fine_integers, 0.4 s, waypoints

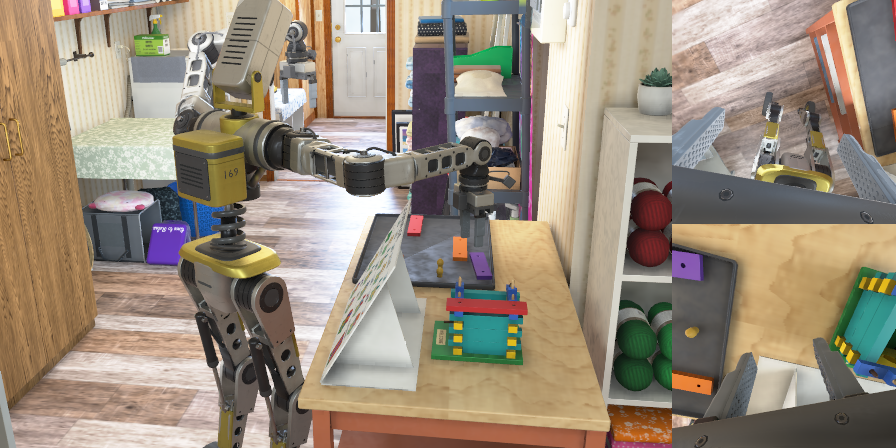R 233 -598 180, 0 -1 -100, -48 -88 1, 56. L 381 133 403, 0 0 -100, 0 -100 0, 110. Base. Camera -1149 -1485 797, 68 65 -34, 69 -73 -3
23308,-59795,17986,30367,-7693,-2,5577,38056,13251,40325,-31412,-10,-29,11000,0,0,0

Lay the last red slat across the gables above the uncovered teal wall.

33169,-49369,15835,31188,-3532,-15,5577,38084,13276,40304,-31423,-17,-25,11000,9,6,0
